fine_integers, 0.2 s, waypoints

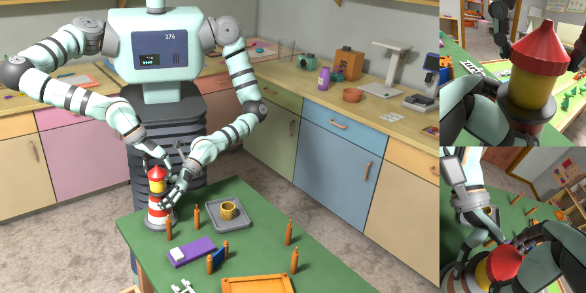R 452 -60 918, -1 -1 -100, 56 83 -2, 49, tips 11 8 104, 18 69 105, 3 69 105. L 453 -57 831, 0 -82 -57, -100 0 0, 55, tips 13 -6 105, 19 -73 106, 4 -75 105. Base. Camera 1353 -94 1512, -85 20 -49, 23 97 1
45156,-6019,91809,-9092,-29993,214,4855,1142,785,10435,1786,6866,10506,342,6934,10490,45310,-5711,83130,16421,-16429,8585,5529,1345,-588,10487,1894,-7276,10564,386,-7478,10544,0,0,0

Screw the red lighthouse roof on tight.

45151,-5903,91811,-15337,-27401,156,3293,1805,5278,8835,1671,3816,9706,340,5277,10087,45213,-5599,83098,16451,-16414,8591,4034,1644,-4787,9337,1683,-4325,9965,367,-5681,10244,8,-4,5
